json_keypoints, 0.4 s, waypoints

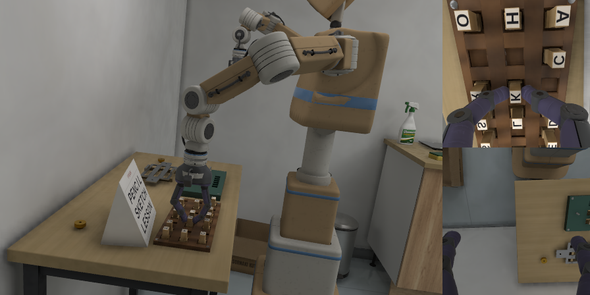R 354 -204 307, 0 0 -100, 0 100 0, 126, tips 0 -74 146, 0 74 147. L 353 484 35, 0 0 -100, 100 8 0, 12, tips 0 13 146, 0 -15 147. Base. Camera 170 1370 443, 13 -96 -23, -98 -16 11
{"right": {"points": [353.9, -204.3, 427.4, 353.7, -277.3, 307.4, 353.8, -131.2, 307.4], "thumb": [0.0, -74.4, 146.1], "index": [0.0, 73.6, 146.7]}, "left": {"points": [353.5, 483.8, 154.7, 368.9, 485.0, 34.7, 337.4, 482.6, 34.8], "thumb": [0.0, 13.5, 146.1], "index": [0.0, -14.7, 146.5]}, "base": [0.0, 0.0, 0.000]}

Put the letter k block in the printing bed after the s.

{"right": {"points": [353.8, -204.4, 427.4, 353.6, -277.3, 307.3, 353.6, -131.2, 307.5]}, "left": {"points": [353.9, 483.9, 161.5, 363.5, 484.7, 41.5, 343.6, 483.1, 41.6], "thumb": [0.0, 10.6, 144.9], "index": [0.0, -9.3, 144.2]}, "base": [0.1, -0.1, 0.000]}
